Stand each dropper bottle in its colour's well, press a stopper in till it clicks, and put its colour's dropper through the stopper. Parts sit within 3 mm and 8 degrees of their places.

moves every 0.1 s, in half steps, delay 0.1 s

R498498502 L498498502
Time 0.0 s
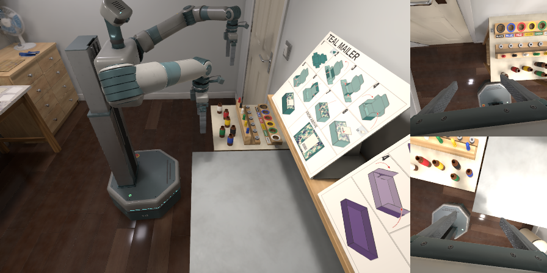C542 R495659452500600500512500401128e440574388 L537644595500600500512500401128e472590648

B499499495
B496495483
B493491467
L494496494 B489487453
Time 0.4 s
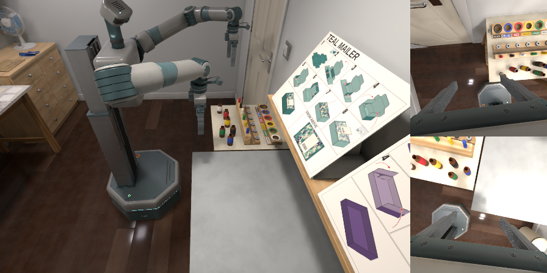C542 R490659445500600500507500400128e432574383 L539644586500600500507500400128e476590641

B486484441
B484482433
B483482429
B483482431
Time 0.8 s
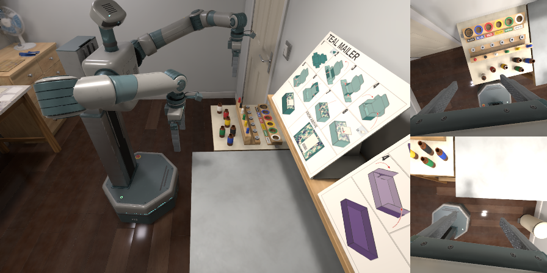C542 R465659416500600500488500401128e397574367 L540644545500600500488500401128e489590612

B485484436
B488486446
B491489459
B494493475
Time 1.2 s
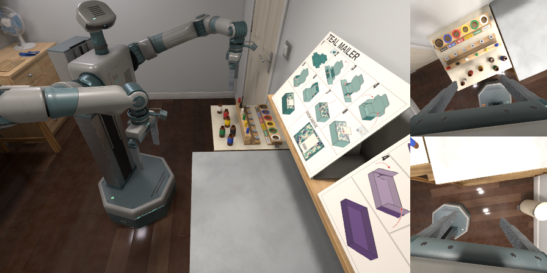C542 R440659397500600500472501404128e366574360 L534644511500600501472501404128e496590586

B498498488
B503499488
B509498477
B513497462
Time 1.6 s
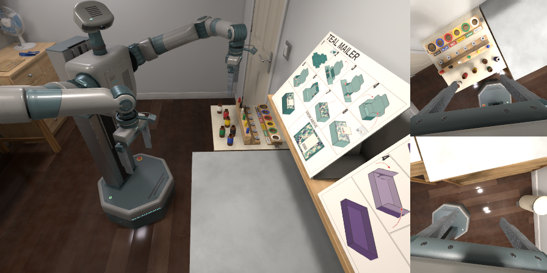C542 R435658393500600500468500405128e359574358 L535644503500600500468500405128e499590578

B517496448
B520494438
B523493431
B524492427
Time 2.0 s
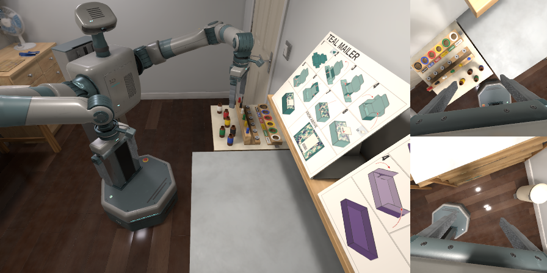C542 R419659376500600500452500413128e338574356 L537644467500600500451500413128e515590548

B524493426
B523493429
B521494435
B517495445
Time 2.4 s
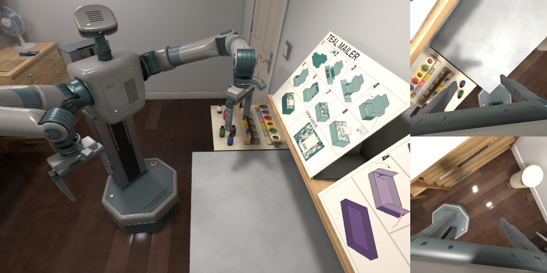C542 R397659361500600500434500425128e313574359 L531644425500600501434500425128e527590509

B513496457
B509497471
B505499486
hold
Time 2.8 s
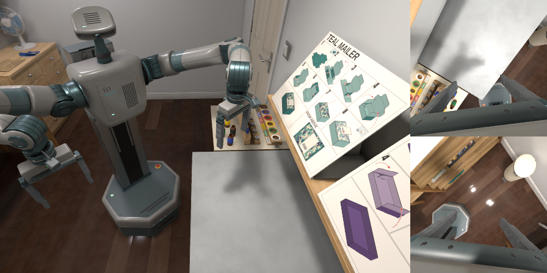C542 R385659356500600500428500431128e302574361 L525644407500600501427501431128e529590492

hold
hold
hold
hold
